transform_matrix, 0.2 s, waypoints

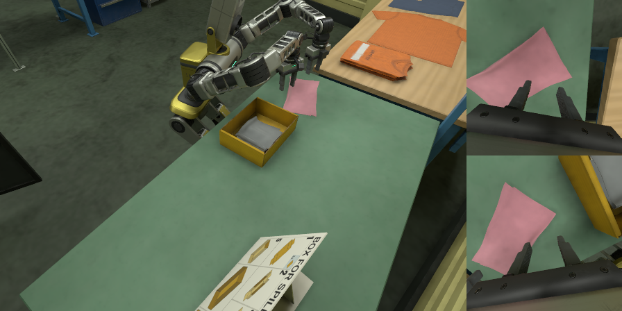R 374 0 924, 6 -3 -100, -61 -79 -2, 51. L 459 182 922, 1 0 -100, 60 80 1, 51. Base. Camera 498 -1046 1622, -22 61 -76, 93 36 2
right matrix: 0.791 -0.608 0.062 0.374 -0.608 -0.793 -0.026 0.000 0.065 -0.017 -0.998 0.924; gripper: 0.051
left matrix: -0.798 0.603 0.010 0.459 0.603 0.798 0.005 0.182 -0.005 0.010 -1.000 0.922; gripper: 0.051
base: 0.000 0.000 0.000

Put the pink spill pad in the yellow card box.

right matrix: 0.868 -0.491 0.078 0.374 -0.490 -0.871 -0.029 0.012 0.082 -0.013 -0.997 0.922; gripper: 0.053
left matrix: -0.873 0.487 0.010 0.471 0.487 0.873 0.008 0.173 -0.005 0.011 -1.000 0.918
